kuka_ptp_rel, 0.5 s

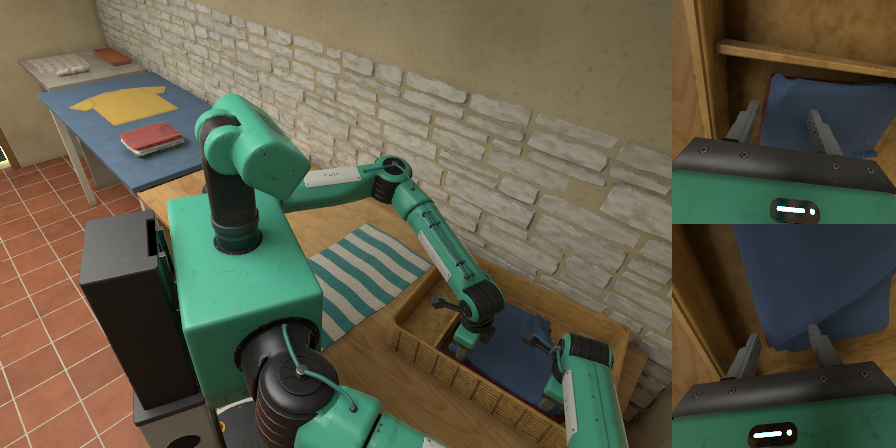R joints 82 51 -93 94 -99 68 -75, 660 -291 77, 20 11 -97, 85 47 23, 60. L joints 92 -2 -106 85 81 -80 28, 560 -117 78, 20 11 -98, 85 47 22, 60. Torso joints 617. Base. Camera 1 -529 915, 32 72 -62, 93 -38 4

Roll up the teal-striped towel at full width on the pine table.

R: PTP_REL {A1 9.23, A2 -5.17, A3 1.09, A4 -6.32, A5 9.17, A6 15.32, A7 -2.43}
L: PTP_REL {A1 5.00, A2 3.47, A3 8.00, A4 -2.44, A5 11.60, A6 -5.30, A7 -8.19}
